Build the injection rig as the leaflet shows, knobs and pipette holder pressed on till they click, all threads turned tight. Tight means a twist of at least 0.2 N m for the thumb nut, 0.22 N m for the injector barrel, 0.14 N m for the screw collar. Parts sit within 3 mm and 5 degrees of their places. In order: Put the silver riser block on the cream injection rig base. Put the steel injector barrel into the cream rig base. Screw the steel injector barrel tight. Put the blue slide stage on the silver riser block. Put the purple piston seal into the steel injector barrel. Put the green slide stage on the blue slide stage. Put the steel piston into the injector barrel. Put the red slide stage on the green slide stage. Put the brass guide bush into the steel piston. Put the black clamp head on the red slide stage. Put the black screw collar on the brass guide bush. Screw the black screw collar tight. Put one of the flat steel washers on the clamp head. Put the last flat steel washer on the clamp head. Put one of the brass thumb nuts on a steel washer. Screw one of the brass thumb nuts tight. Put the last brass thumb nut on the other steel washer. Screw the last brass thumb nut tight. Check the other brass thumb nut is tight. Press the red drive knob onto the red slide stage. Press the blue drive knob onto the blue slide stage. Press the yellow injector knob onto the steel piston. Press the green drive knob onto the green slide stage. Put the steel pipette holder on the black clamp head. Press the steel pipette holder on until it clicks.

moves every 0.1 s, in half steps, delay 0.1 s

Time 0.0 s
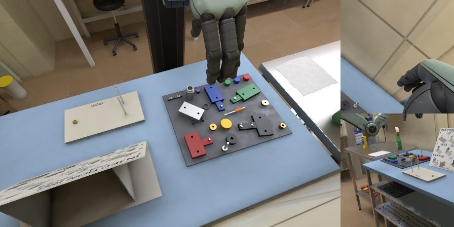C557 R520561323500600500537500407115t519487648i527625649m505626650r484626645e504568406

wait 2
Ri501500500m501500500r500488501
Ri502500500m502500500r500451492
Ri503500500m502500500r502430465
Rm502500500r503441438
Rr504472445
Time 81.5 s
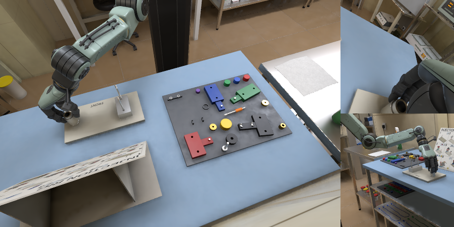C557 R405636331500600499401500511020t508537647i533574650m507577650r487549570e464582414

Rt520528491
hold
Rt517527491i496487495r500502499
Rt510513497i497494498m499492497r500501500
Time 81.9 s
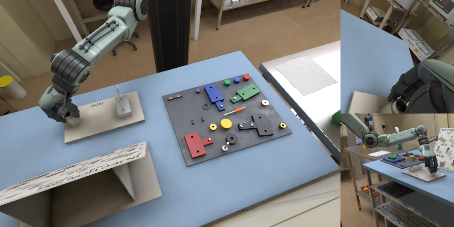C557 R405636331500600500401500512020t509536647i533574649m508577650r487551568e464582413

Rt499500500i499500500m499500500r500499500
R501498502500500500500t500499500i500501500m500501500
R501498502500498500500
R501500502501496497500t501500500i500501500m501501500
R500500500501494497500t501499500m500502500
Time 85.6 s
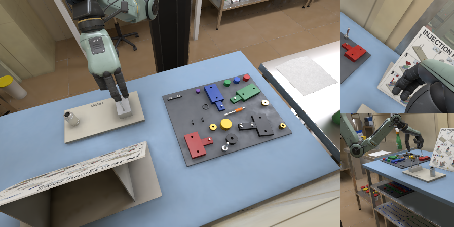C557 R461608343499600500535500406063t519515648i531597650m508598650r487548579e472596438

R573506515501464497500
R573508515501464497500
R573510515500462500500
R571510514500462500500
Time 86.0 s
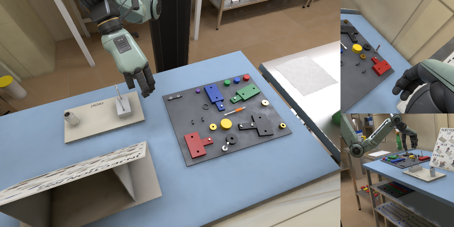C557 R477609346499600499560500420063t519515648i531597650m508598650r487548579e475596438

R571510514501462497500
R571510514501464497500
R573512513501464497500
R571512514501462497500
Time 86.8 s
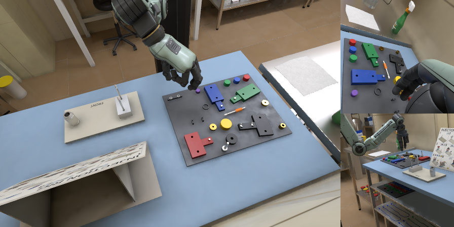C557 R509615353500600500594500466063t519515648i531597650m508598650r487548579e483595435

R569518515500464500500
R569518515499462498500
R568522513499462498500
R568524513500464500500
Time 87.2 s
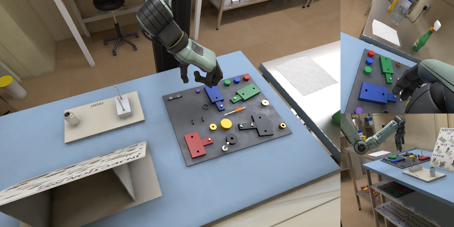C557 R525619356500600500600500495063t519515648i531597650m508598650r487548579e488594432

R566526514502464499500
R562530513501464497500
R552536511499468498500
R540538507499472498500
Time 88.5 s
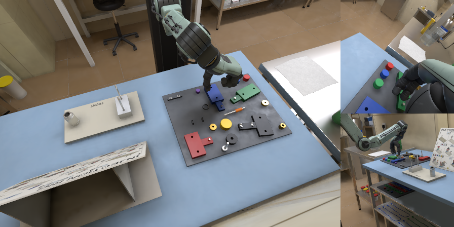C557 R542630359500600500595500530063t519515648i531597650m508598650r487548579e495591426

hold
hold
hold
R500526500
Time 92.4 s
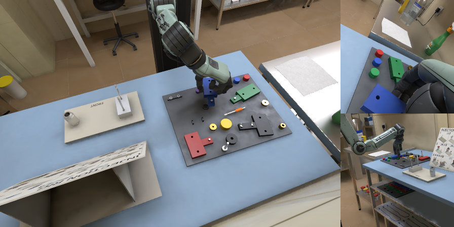C557 R533632358500600500600500490045t519523648i530587650m508587650r486552567e489597439

R466478497500534500500
R464478496500536500500
R464480496500536500500
R464480498500534500500
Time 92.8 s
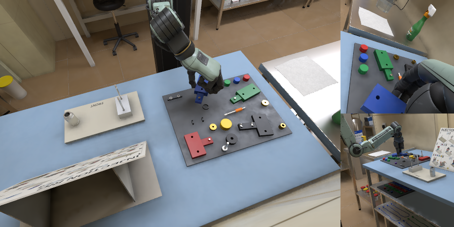C557 R525628357500600500593500463045t519523648i530587650m508587650r486552567e487599445

R464480498500534500500
R464482496501536502500
R462482496501536502500
R462482496500534500500
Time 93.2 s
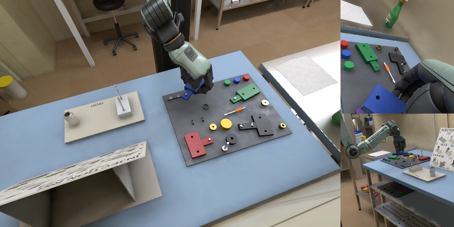C557 R517624356500600500579500439045t519523648i530587650m508587650r486552567e485600450

R464484496498534501500
R462484496499536503500
R462484496501536502500
R464484496500534500500
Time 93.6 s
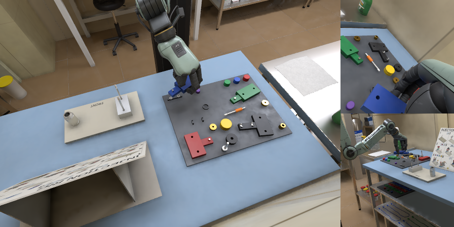C557 R508620355500600500559500419045t519523648i530587650m508587650r486552567e485601454

R462484496500534500500
R462484496501536502500
R462484496501536502500
R462486496500534500500
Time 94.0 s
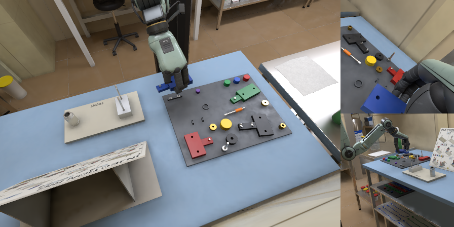C557 R499617354500600500535500406045t519523648i530587650m508587650r486552567e484601456

R462486496498534501500
R462486496499536503500
R462486496501536502500
R462488496501534502500
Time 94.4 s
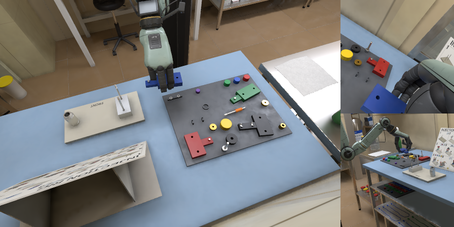C557 R490614353500600500508500400045t519523648i530587650m508587650r486552567e484601457

R461488495501534502500
R461486495500536500500
R461486495500536500500
R462488496501534502500
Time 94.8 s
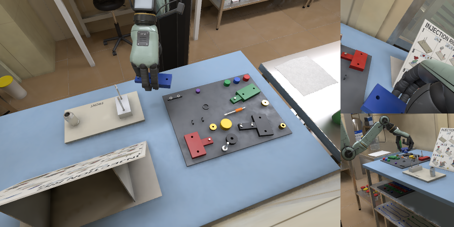C557 R482611352501600500480500402045t519523648i530587650m508587650r486552567e484601455

R460490497501534502500
R460490497501536502500
R461490495501536502500
R461490495500536500500
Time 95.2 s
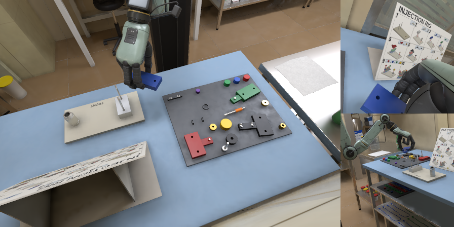C557 R473609351500600500454500411045t519523648i530587650m508587650r486552567e484600451

R460492497500534500500
R459492495501534502500
R459492495501536502500
R460494497501536502500
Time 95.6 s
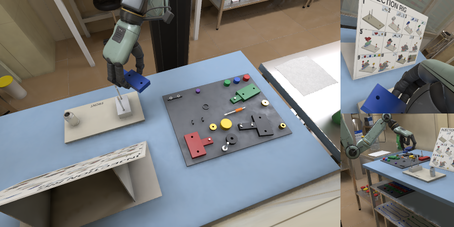C557 R463608350501600500432500427045t519523648i530587650m508587650r486552567e483599446

R461496495501534502500
R461500495500534500500
R459502495500536500500
R462510498501536502500
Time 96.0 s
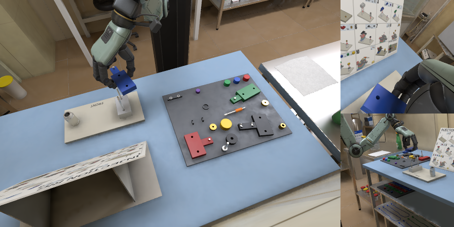C557 R454608349501600500414501448045t519523648i530587650m508587650r486552567e482597440

R471520497501534502500
R482520499501526502500
hold
hold
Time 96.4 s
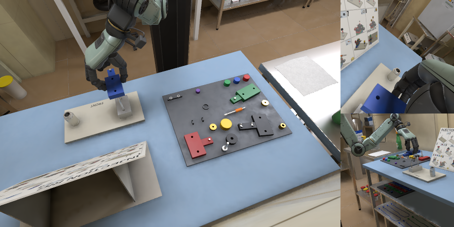C557 R449611349500600500405500469045t519523648i530587650m508587650r486552567e482596437

R500498500
hold
R500504500497500499500
R499514503
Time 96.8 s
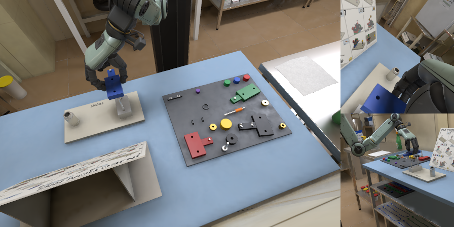C557 R449611349500600500405500469045t519523648i530587650m508587650r486552567e482596438

R500518504497500499500
R500514504
R501510502
R500510500
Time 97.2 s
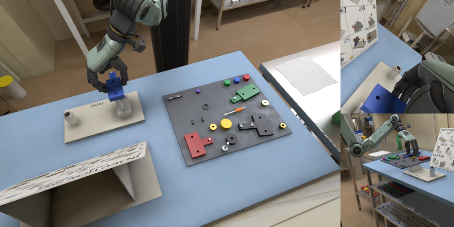C557 R448615349501600499405500469045t519523648i530587650m508587650r486552567e482597440

R500506500
R500502500
hold
R500498500
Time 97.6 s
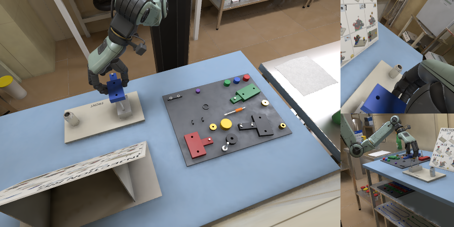C557 R448616349501600499405500469045t519523648i530587650m508587650r486552567e482597441

hold
R500508500
R500524500
R500540500
R501554502
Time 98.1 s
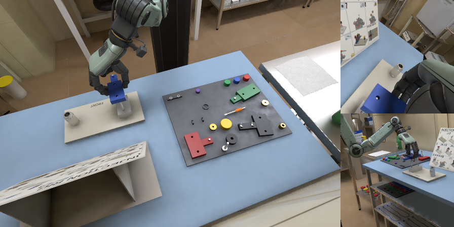C557 R449620349501600499405500469045t519523648i530587649m508587650r486552567e482598443

R500556500
R500548500
R501540502
R501530502
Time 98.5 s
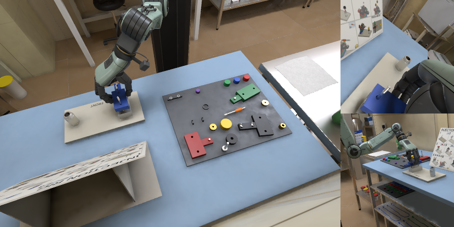C557 R449632349501600499405500469045t519523648i530587650m508587650r486552567e482599446

R500518500
hold
hold
hold
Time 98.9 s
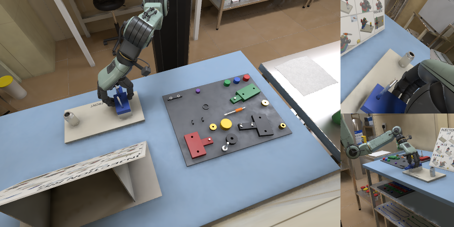C557 R449635349501600498405500469045t519523648i530587649m508587650r486552567e483599447

R500504500t500509499i500496500m500496500
Rt501500500i500501500m500499500
R500502500t500499500m500501500
hold
Rt500499500i500501500m500501500
Rm500501500
Rt500496500i500506500m500506500r500500501
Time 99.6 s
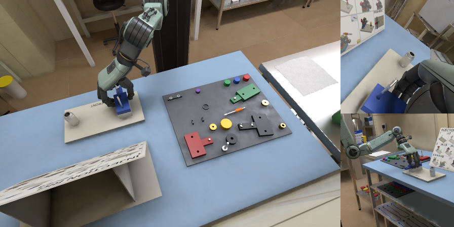C557 R449636349501600498405500469049t519520648i530589650m508589650r486552567e483599447

Rt500495500i500506500m500507500r500498505
Rt501496500i500505500r500499506
Rt501499500r500499506
Ri500501500r501499506
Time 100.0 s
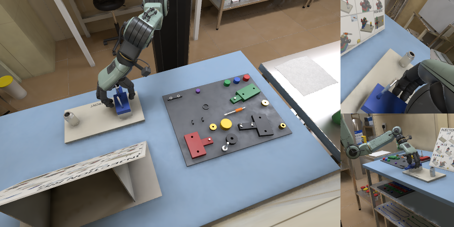C557 R449636349501600498405500469060t519516648i530595650m508595650r486551573e483599447

Ri500501500r501498505
Rr501498504
R500498500
hold
Rr500500501
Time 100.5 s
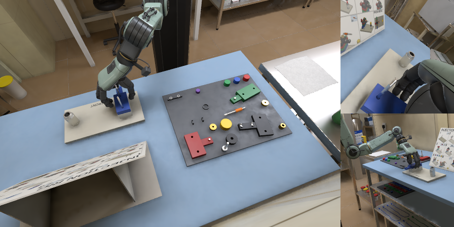C557 R449635349501600498405500469060t519516648i531595650m508596650r487548579e483599447

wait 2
R500476500t500504500i500497500m500496500
R500450500500498500500t500507500i500493500m500493500
R503432501500488500500t500510500i500490500m500490500
R505426502502476499500t500511500i500489500m500489500
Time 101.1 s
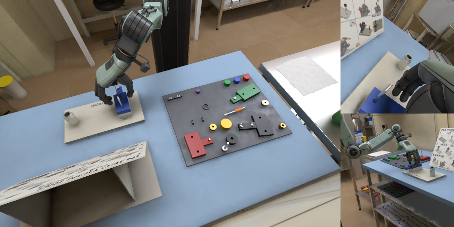C557 R449628349501600498406500467050t520521648i531591650m508590650r487548580e482599446

R512424504503468501500t500510500i500490500m500495500
R521426504503464501500t500503500i500496500m500495500
R538432508502464499500t500502500i500497500m500496500
R553440513502468499500t500499500i500501500m500499500
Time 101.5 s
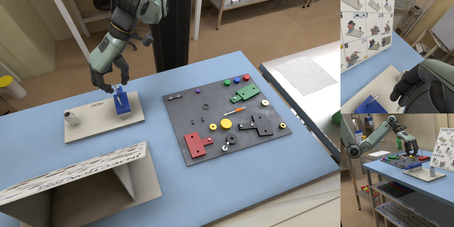C557 R453611350500600499417500444032t520530648i531580650m508582650r487548580e482598444

R574456517500480500500t500504499i500498500m500499499r500500499
R593472520500492500500t500501500i500499500m500499500r499500500
R602492522i500501500m500499500
R605510523t500505499i500498499m500497499r500500499
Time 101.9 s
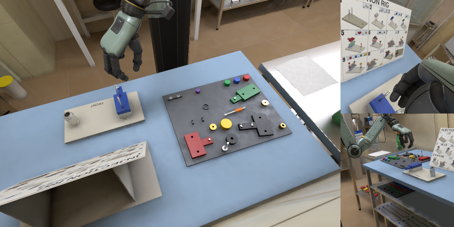C557 R470602354499600499425499434028t520532648i531579650m508580650r486548579e487599446

R602522522t500500501i500499500m500499500r501500500
R600532521t500502500i500499500m500499500
R598540522t500506499i500498500m500497500r500500498
R596546523t500499500i500501500m500501500r500500501
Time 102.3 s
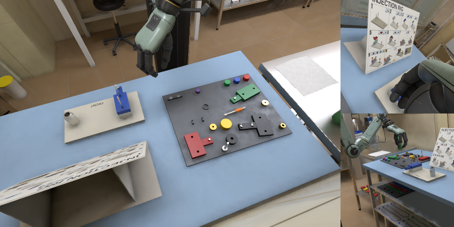C557 R493608359499600499425499434026t520534649i531579650m508578649r487548579e492600451

R594550522t500498500
R591554521
R581556518
R572556516
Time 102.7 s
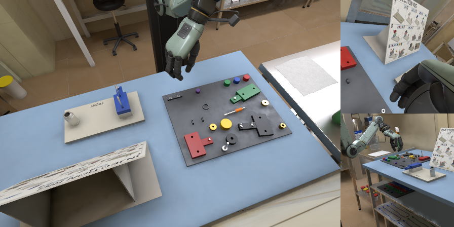C557 R513619364499600499425499434027t520533648i531579650m508579649r487548580e495600454

R557552513
R541544509
R519526505
R505508502
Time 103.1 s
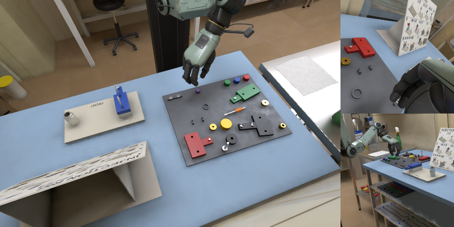C557 R525629367499600500424499434027t520533648i531579650m508579649r487548580e496600455

hold
R500500500
R500504500
R500524500
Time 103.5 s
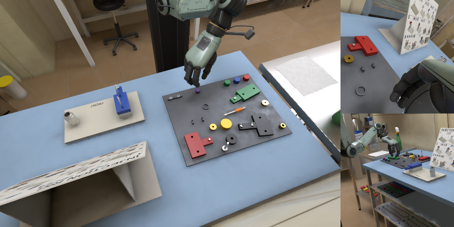C557 R525630367500600500425500434027t520533648i531579650m508579649r487548580e496600455

R497546499
R497554499
R498548501
R501538502
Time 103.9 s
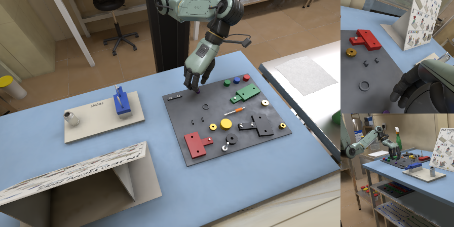C557 R525639367500600500425500434027t520533648i531579650m508579649r487548580e494601457

R501530502
R500516500
R500504500
hold
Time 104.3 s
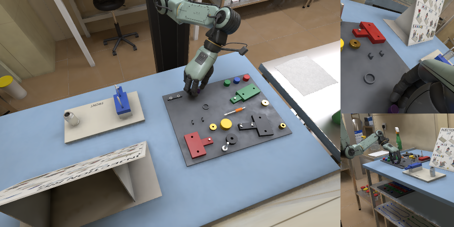C557 R525645367500600500425500434027t520533648i531579650m508579649r487548580e494601458

hold
Rt500502500i500498500m500497500
Rt500504500i500496500m500496500
Rm500496500
Rt500503500i500496500m500496500
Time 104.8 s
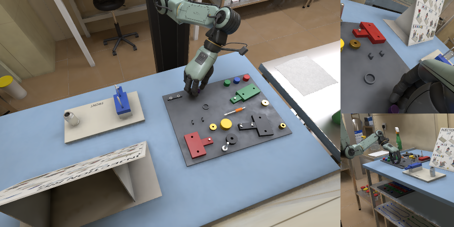C557 R525645367500600500425500434021t520536648i531576650m508576650r487548580e494601458

Rt500503500i500496500m500496500
Rt500503500i500496500m500496500
Rt500503500i500496500m500496500
Rt500504500i500496500m500496500
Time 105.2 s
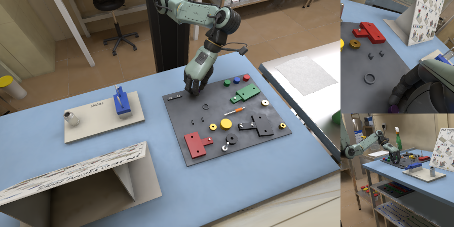C557 R525645367500600500425500434013t520539648i531572650m508571650r487548580e494601458

Ri500496500m500495500
Rt500499500i500498500m500498500
Rt500504499m500499499r500500499
Rt500508498i499498499m500498498r500500497
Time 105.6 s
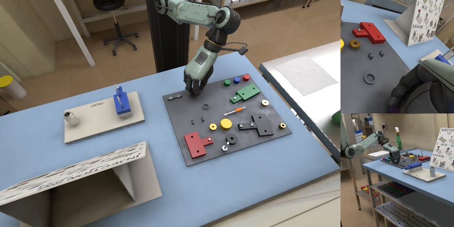C557 R525645367500600500425500434011t520538649i531569650m508569650r487548580e494601458

Rt501511497i499497499m500497498r500500496
hold
Rt501510497i499495498m500495498r500500496
hold
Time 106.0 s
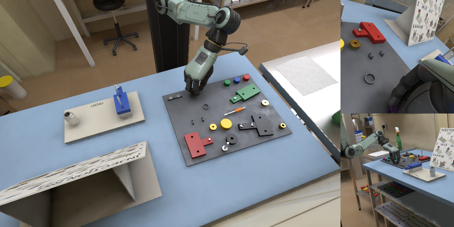C557 R525645367500600500425500434009t520541648i530570650m508569649r487548576e494601458

Rr500500497
Rm499495498r500500497
hold
R497488499r500501497
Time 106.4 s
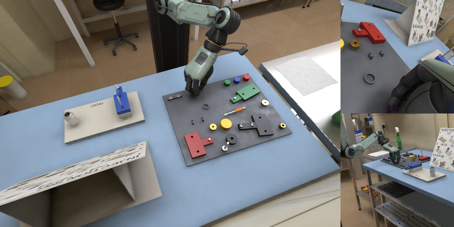C557 R525645367500600500425500434009t520541648i530570650m508569649r487549572e494601458

R495466498
R482446494r499501497
R460436488
R438436482
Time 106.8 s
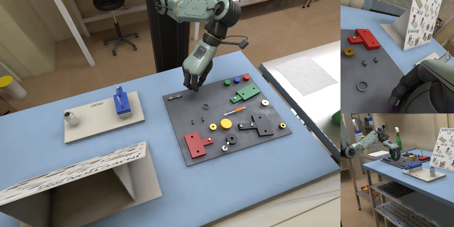C557 R520634365500600499425500434009t520541648i530570650m508569649r486550568e493601457

R424440478r500502499
R416448474
R413454473
R409458473
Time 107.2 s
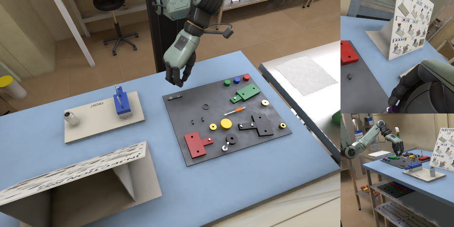C557 R502622360501600500425501434009t520541648i530570650m508569649r486552567e491600455

R408462471
R406466472
R406468472
R404472473
